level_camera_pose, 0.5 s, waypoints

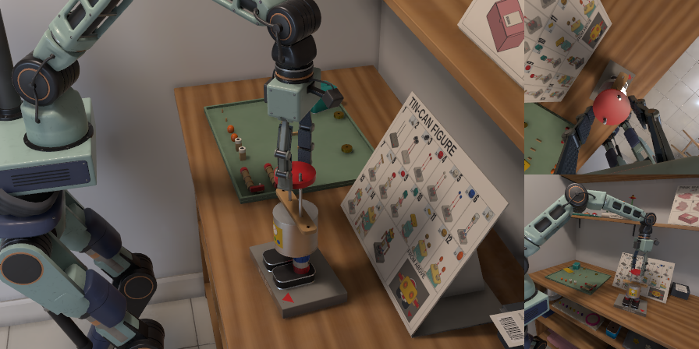R 31 755 1191, -1 100 0, -44 0 -90, 74. Base. Camera 1012, -2 54 84, 100 4 0
R508689548499600500456500410074 B500500500

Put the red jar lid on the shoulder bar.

R508704548499600500456500410065
